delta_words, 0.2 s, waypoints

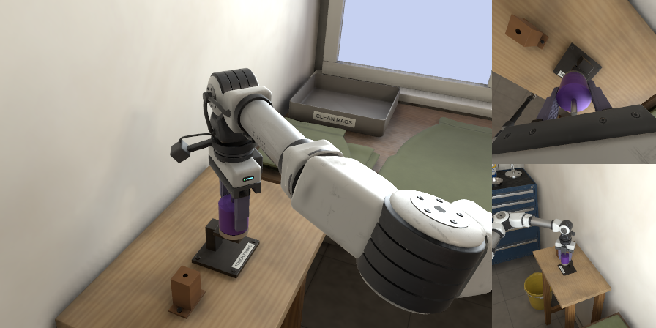R -15 503 638, 0 100 0, -41 0 91, 51. Camera 1451, 1 53 85, 100 -1 0

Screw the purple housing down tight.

R right 0 cw 29 close 10
